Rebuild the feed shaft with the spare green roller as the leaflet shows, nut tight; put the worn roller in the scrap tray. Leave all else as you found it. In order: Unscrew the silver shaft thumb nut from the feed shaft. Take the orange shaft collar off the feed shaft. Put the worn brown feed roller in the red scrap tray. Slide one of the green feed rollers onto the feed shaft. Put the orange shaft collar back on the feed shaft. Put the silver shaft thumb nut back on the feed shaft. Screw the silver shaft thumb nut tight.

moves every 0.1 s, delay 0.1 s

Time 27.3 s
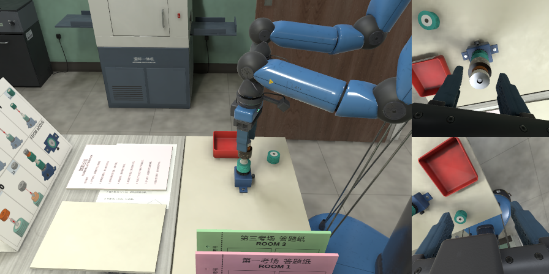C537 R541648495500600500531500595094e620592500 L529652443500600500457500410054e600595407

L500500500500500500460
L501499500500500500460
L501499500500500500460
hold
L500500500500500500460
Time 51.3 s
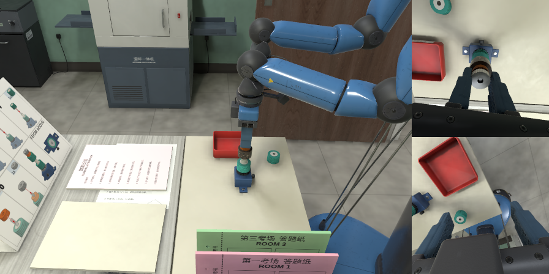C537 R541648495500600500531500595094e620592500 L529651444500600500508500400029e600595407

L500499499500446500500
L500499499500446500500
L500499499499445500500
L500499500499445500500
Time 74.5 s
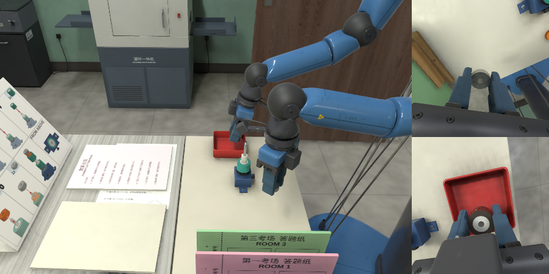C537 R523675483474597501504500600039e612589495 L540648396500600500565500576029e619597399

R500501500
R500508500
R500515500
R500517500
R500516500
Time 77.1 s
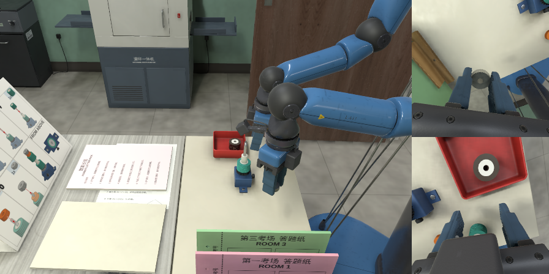C537 R543676474490599502520500598060e621592494 L540648396500600500565500576029e619597399

R532507484498507493500
R521507490498505495500
R510505495
R503502499
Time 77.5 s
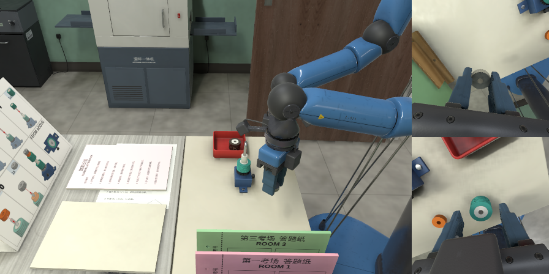C537 R556678468499600500530500595060e627594494 L540648396500600500565500576029e619597399

hold
hold
R500508500
R500516500
R501518500
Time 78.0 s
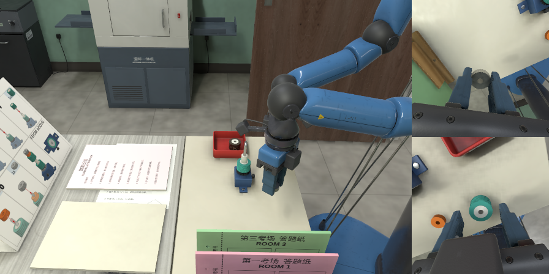C537 R556681468500600500530500595060e626593493 L540648396500600500565500576029e619597399

R500515500
R500509500
hold
hold
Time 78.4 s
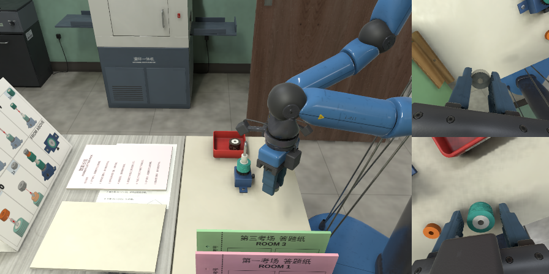C537 R556687468500600500530500595060e624593493 L540648396500600500565500576029e619597399

hold
R500500500500500500460
R500500500500500500460
R500500500500500500460
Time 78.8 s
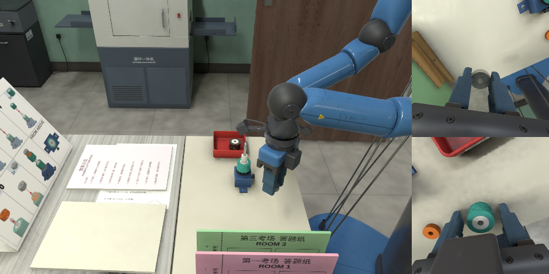C537 R556687468500600500530500595060e624593493 L540648396500600500565500576029e619597399

hold
R500499500500500500460
R500499500500500500462
hold
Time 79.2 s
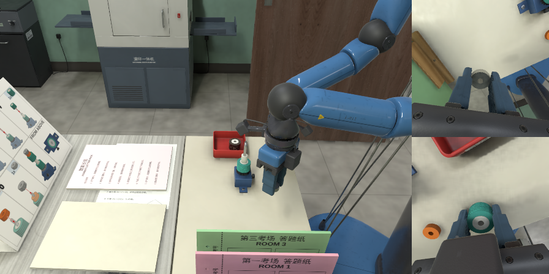C537 R556686468500600500530500595038e624593493 L540648396500600500565500576029e619597399

hold
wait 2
R499489500
R498476498
R494466494
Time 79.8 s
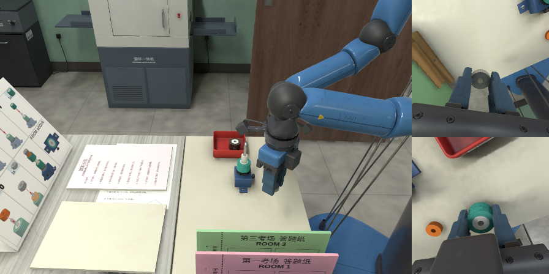C537 R555681467499600500530500595038e625593493 L540648396500600500565500576029e619597399

R488459488
R483455485
R480454483
R480454482
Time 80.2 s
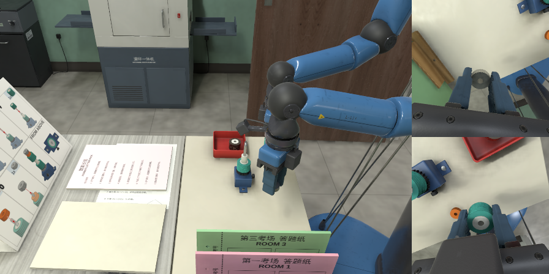C537 R550665462499600500530500595038e624593492 L540648396500600500565500576029e619597399

R478455480
R474464476
R469474472
R470486473
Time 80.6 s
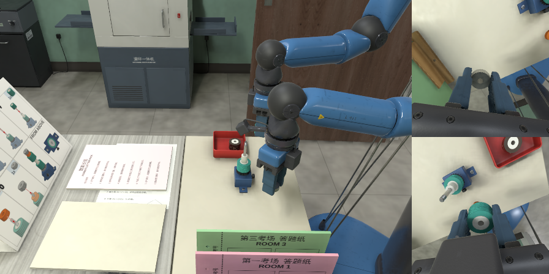C537 R539648453500600500530500595038e614588487 L540648396500600500565500576029e619597399

R474495477
R483503484
R491506492
R497505498
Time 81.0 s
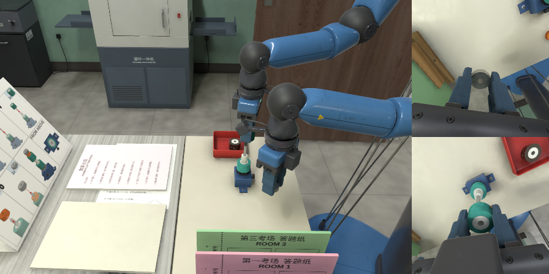C537 R529647444500600500530500595038e601580479 L539648396500600500565500576029e619597399

R500501500
hold
hold
hold
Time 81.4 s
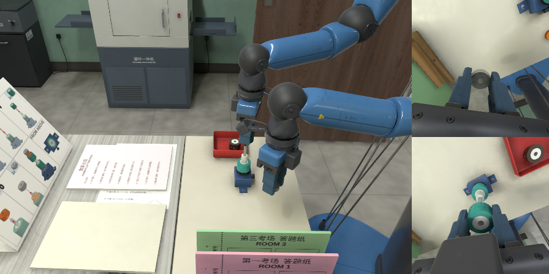C537 R529647444500600500530500595038e600579478 L540648396500600500565500576029e619597399

R500502500
R500504500
R500504500
R500504500
